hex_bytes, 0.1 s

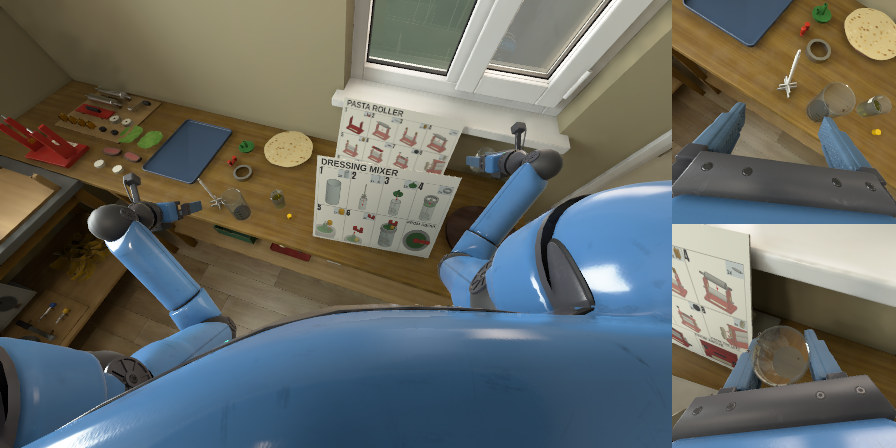R 472 573 543, -8 68 73, 98 -9 19, 52. L -466 586 364, -6 77 64, 100 0 10, 94. Base. Camera 782, 0 89 46, 100 0 0

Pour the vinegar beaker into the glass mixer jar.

7298EE8A57B07E488D905800800800800800800000800800800
